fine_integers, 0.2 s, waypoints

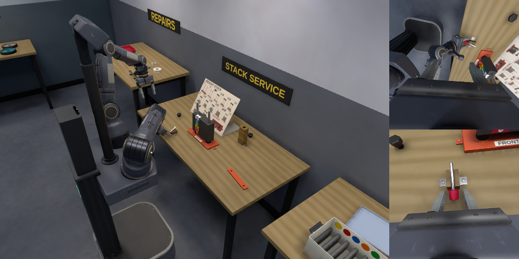R 471 292 736, 69 0 -72, 0 -100 0, 44. L 384 374 1046, 3 -30 -95, 100 9 0, 76. Base. Camera -243 -1134 1897, 45 68 -58, 83 -55 0
47062,29224,73567,29111,-23,11722,4380,38377,37366,104637,19528,21460,-2944,7594,0,0,0

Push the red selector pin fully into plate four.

47099,29222,73556,29121,8,11725,1977,38373,37355,104591,19528,21460,-2953,7594,3,-3,0
